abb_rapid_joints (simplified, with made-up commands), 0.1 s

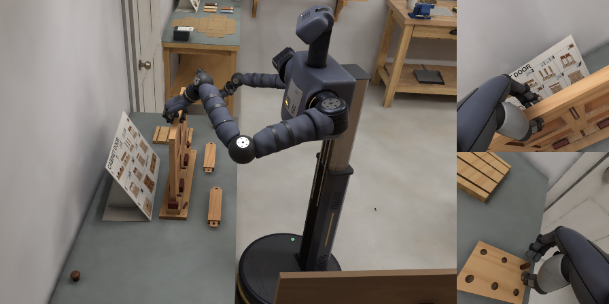R joints -40 39 43 87 63 -44 -16, 263 -660 53, -1 0 -100, 91 -41 -1, 24, tips 15 27 125, 24 66 125, 6 66 125, -10 40 66, -21 39 60. L joints 76 11 -66 94 48 -86 62, 557 -87 360, -4 -17 -99, -97 26 0, 18, tips 15 -30 124, 24 -62 126, 6 -63 126, -10 -43 56, -22 -41 51. Torso joints 792. Base. Camera 759 1440 1268, -22 -80 -56, -97 23 5
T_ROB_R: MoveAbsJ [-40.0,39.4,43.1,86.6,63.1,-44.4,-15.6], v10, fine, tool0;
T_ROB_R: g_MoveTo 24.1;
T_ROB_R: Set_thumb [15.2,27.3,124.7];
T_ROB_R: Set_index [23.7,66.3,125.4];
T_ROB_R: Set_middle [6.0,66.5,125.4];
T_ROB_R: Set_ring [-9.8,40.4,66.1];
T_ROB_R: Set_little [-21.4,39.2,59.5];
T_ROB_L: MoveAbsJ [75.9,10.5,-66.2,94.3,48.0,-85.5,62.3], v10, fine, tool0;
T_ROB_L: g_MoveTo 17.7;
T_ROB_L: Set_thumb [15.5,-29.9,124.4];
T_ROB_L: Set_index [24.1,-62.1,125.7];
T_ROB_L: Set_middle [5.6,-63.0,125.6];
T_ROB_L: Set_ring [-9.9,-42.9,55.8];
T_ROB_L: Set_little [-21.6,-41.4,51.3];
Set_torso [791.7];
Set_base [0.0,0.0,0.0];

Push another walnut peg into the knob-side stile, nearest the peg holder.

T_ROB_R: MoveAbsJ [-39.1,39.0,42.0,85.3,63.1,-43.3,-16.6], v80, fine, tool0;
T_ROB_R: g_MoveTo 24.4;
T_ROB_R: Set_thumb [15.0,26.5,124.4];
T_ROB_R: Set_middle [6.0,66.4,125.3];
T_ROB_R: Set_ring [-9.8,40.6,66.1];
T_ROB_R: Set_little [-21.2,39.3,59.9];
T_ROB_L: MoveAbsJ [75.9,10.6,-66.2,94.4,48.0,-85.5,62.3], v10, fine, tool0;
T_ROB_L: g_MoveTo 2.6;
T_ROB_L: Set_thumb [16.0,-40.7,121.5];
T_ROB_L: Set_index [22.8,-53.9,123.3];
T_ROB_L: Set_middle [5.5,-59.7,124.5];
T_ROB_L: Set_ring [-10.1,-42.4,56.1];
T_ROB_L: Set_little [-21.1,-41.1,51.8];
Set_base [0.0,-0.1,0.0];
